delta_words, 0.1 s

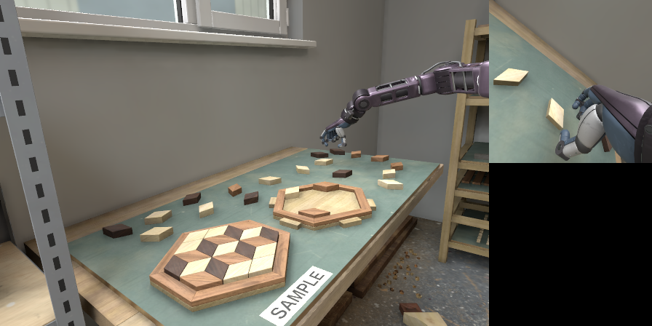R 317 281 1188, -5 100 -5, -71 0 70, 26, tips 13 12 90, 13 66 92, 5 37 62, -8 34 55, -18 33 49. Base. Camera 359, -1 26 97, 100 5 0

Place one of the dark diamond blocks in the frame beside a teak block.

R right 18 away 53 tipnear 3 cw 16 tipleft 5 open 1t500500500i500500500m500500500r500500500l500500500 B500500500
